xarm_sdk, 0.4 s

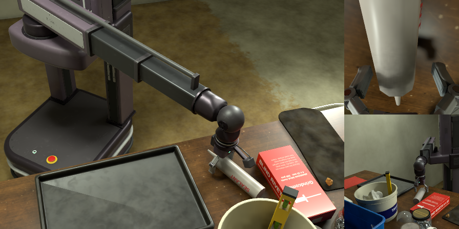R 287 831 14, 0 0 -100, 93 -36 0, 70. Camera 1077 1001 963, -67 -29 -69, -44 90 5
arm.set_servo_cartesian([287.1, 830.9, 14.5, -179.9, 0.2, 69.2])
arm.set_gripper_position(848)

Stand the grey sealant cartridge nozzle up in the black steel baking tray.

arm.set_servo_cartesian([298.8, 867.1, 16.0, -180.0, -7.5, 68.0])
